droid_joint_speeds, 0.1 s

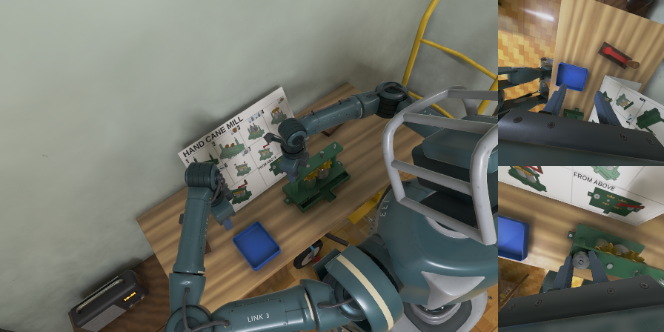R joints 87 5 -85 84 86 -94 48, 437 52 151, 0 0 -100, 51 -86 0, 29. L joints 110 69 -93 111 -78 103 -46, 399 330 256, 0 0 -100, 100 3 0, 52. Torso joints 378. Base. Camera -23 404 1053, 53 -23 -82, -57 -81 -14

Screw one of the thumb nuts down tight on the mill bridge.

[-0.06, -0.01, 0.08, -0.02, -0.06, -0.08, 1.89, 1.00, 0.00, -0.01, 0.00, -0.01, 0.00, 0.00, 0.00, 0.53, -0.002, 0.000, 0.000, 0.00]
